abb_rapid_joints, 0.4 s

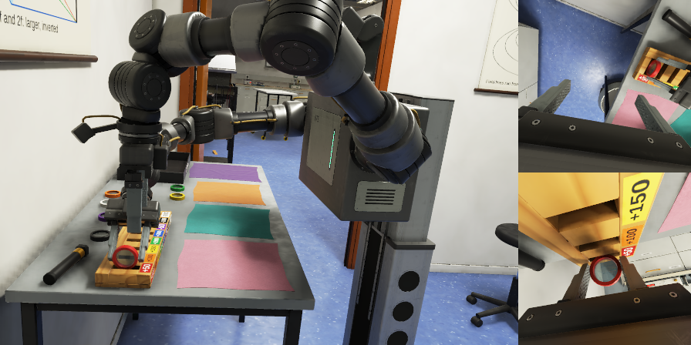R joints 84 -1 -92 66 -43 9 73, 595 173 57, 6 70 -71, -100 9 0, 50. L joints 129 32 -128 90 -75 33 141, 560 327 212, 0 0 -100, 0 -100 0, 110. Torso joints 689. Base. Camera 499 1008 464, -19 -95 -25, -98 18 9
T_ROB_R: MoveAbsJ [83.7,-0.8,-92.0,65.6,-42.9,9.5,73.3], vmax, fine, tool0;
T_ROB_R: g_MoveTo 50.3;
T_ROB_L: MoveAbsJ [129.2,31.8,-128.3,90.0,-74.9,32.5,141.3], vmax, fine, tool0;
T_ROB_L: g_MoveTo 110.0;
Set_torso [688.7];
Set_base [0.0,0.0,0.0];

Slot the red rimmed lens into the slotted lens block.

T_ROB_R: MoveAbsJ [83.2,-0.9,-92.3,65.2,-42.6,9.3,72.8], vmax, fine, tool0;
T_ROB_R: g_MoveTo 45.6;
